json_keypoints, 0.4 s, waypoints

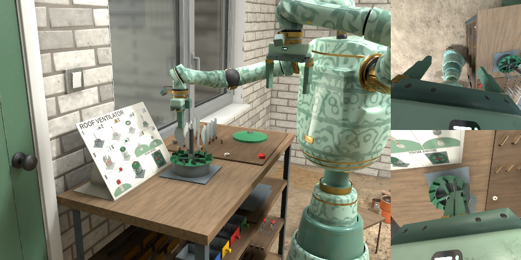R 575 -288 189, -1 -1 -100, -60 -80 1, 1. L 422 260 433, 0 0 -100, 43 -90 0, 110. Base. Camera 1010 1202 621, -30 -91 -28, -95 32 0
{"right": {"points": [576.1, -287.2, 309.3, 581.4, -280.1, 189.1, 568.8, -296.8, 189.4]}, "left": {"points": [421.8, 260.3, 553.2, 449.5, 201.5, 433.2, 394.2, 319.1, 433.2]}, "base": [0.0, 0.0, 0.000]}

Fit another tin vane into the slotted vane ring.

{"right": {"points": [578.0, -287.9, 303.3, 583.0, -281.1, 183.2, 571.0, -297.1, 183.4]}, "left": {"points": [420.7, 260.4, 553.1, 448.1, 200.7, 433.5, 394.1, 319.0, 432.8]}}
